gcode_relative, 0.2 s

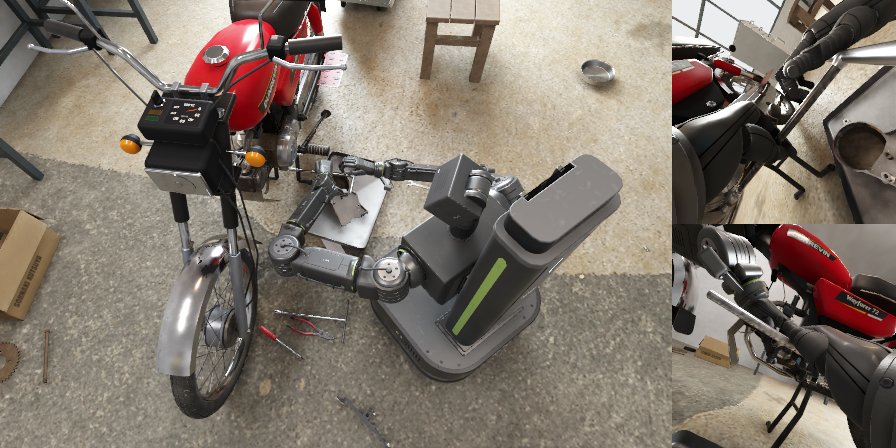R 564 24 243, 38 79 -48, 47 28 83, 0, tips 55 80 67, 19 66 88, 4 69 93, -11 63 88, -26 55 76. L 612 77 254, 42 -1 -91, -67 67 -32, 0, tips 8 -38 103, 17 -28 99, 5 -39 51, -8 -36 47, -19 -35 43. Base. Camera -214 489 1551, 42 -22 -88, -57 -81 -7

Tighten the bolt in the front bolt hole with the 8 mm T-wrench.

T1 M100 (middle) -0.1 1.0 0.4
T1 M100 (little) -0.4 1.0 0.0
T2 M100 (thumb) -0.2 1.1 0.2
